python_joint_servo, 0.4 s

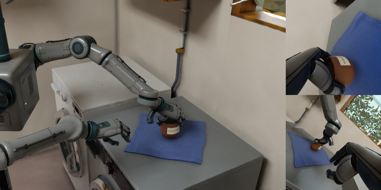R joints 46 90 124 138 30 28 -137, 499 -160 996, 42 25 -87, 76 42 49, 21, tips 15 29 122, 21 65 123, 4 65 123, -12 65 120, -28 67 108. L joints 114 -14 20 56 94 57 -141, 707 65 919, -1 47 -88, -100 0 1, 78, tips 15 -4 123, 21 -99 120, 4 -94 123, -13 -92 120, -28 -102 98. Torso joints 808. Camera 553 -1116 1693, 2 88 -47, 100 -1 3
right.servo_j([0.805, 1.563, 2.157, 2.402, 0.526, 0.495, -2.386])
right.gripper.move(0.021)
right.move_thumb(0.015, 0.029, 0.122)
right.move_index(0.021, 0.065, 0.123)
right.move_middle(0.004, 0.065, 0.123)
right.move_ring(-0.012, 0.065, 0.120)
right.move_little(-0.028, 0.067, 0.108)
left.servo_j([1.987, -0.247, 0.355, 0.978, 1.644, 0.996, -2.469])
left.gripper.move(0.078)
left.move_thumb(0.015, -0.004, 0.123)
left.move_index(0.021, -0.099, 0.120)
left.move_middle(0.004, -0.094, 0.123)
left.move_ring(-0.013, -0.092, 0.120)
left.move_little(-0.028, -0.102, 0.098)
torso.move(0.808)

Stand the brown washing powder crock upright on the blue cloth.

right.servo_j([0.805, 1.563, 2.156, 2.401, 0.527, 0.494, -2.386])
right.gripper.move(0.020)
right.move_middle(0.004, 0.064, 0.123)
left.servo_j([1.967, -0.251, 0.349, 0.972, 1.633, 0.983, -2.450])
left.gripper.move(0.063)
left.move_thumb(0.017, -0.055, 0.108)
left.move_index(0.020, -0.076, 0.123)
left.move_middle(0.005, -0.073, 0.121)
left.move_ring(-0.012, -0.090, 0.120)
left.move_little(-0.028, -0.101, 0.098)
